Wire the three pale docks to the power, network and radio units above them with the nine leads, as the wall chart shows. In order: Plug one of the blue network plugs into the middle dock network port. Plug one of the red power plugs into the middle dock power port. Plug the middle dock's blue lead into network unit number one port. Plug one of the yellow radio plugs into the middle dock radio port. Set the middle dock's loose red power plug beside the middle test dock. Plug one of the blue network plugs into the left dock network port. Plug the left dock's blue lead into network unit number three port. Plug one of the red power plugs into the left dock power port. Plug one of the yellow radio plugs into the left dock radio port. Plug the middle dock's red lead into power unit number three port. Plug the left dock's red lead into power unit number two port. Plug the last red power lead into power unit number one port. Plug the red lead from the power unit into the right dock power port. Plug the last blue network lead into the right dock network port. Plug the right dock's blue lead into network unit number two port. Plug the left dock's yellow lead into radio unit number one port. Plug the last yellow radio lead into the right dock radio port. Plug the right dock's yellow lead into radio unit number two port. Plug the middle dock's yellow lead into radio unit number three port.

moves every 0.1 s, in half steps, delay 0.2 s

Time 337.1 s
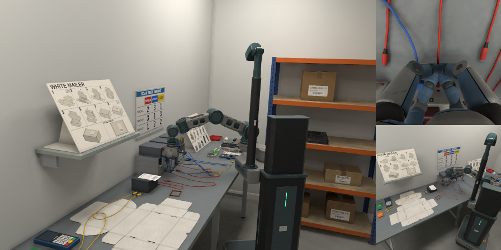C511 R471666733495600502409496459000t500492658i509500658m500509658r491500658e541579748

R496492501501500504500
R497494502501500504500
hold
hold
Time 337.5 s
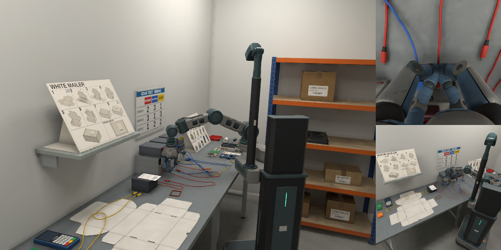C511 R470666733495600502409496459000t500492658i509500658m500508658r492500658e541579748

R494492502501500504500
R492490503503500508500
R488490504503500508500
R485490506502500506500
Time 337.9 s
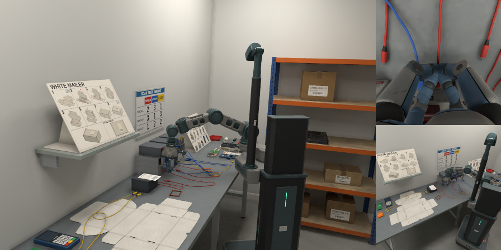C511 R470666733494600502409495459000t500492658i509500658m500508658r492500658e541578748

R481488508500502507500
R480488509501502509500
R480490509
hold
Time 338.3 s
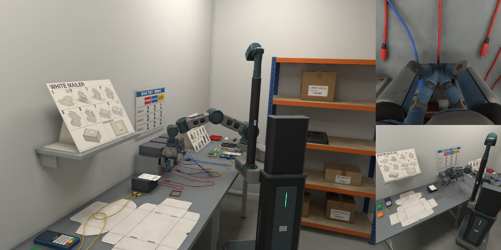C511 R469665733492600503409494458000t500492658i509500658m500508658r492500658e541578747

hold
hold
hold
R492492503
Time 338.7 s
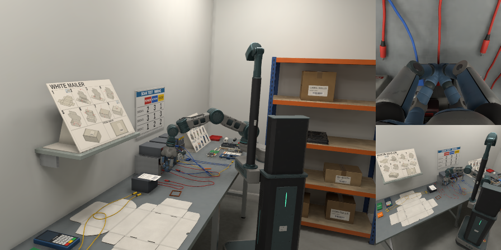C511 R468665734490599504409492458000t500492658i509500658m500508658r492500658e541578747

R498494501
R502496499
R506498498
R508496497
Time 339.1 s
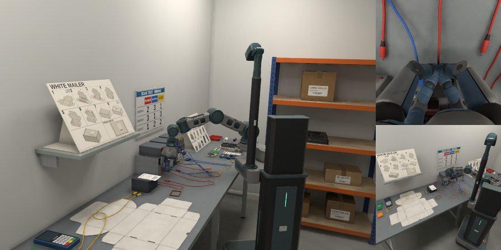C511 R468665734489599504409492459000t500492658i509500658m500508658r492500658e542578747

hold
hold
hold
Rt500535472i453500453m500453453r548500452
